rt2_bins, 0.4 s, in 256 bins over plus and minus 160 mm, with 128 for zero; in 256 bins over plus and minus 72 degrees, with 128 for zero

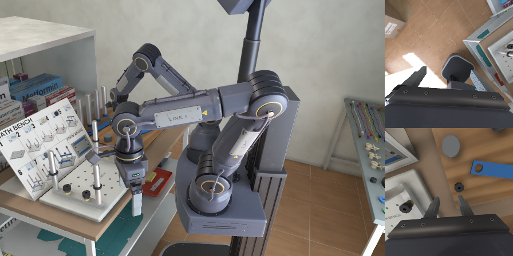R 462 -389 810, -4 4 -100, -55 -84 -1, 46. L 299 347 1065, 0 0 -100, 43 -90 0, 110. Base. Camera 188 979 1618, -5 -88 -47, -100 1 8

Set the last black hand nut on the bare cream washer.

0 120 107 117 130 134 115 149 128 128 128 128 128 128 0 128 128 128
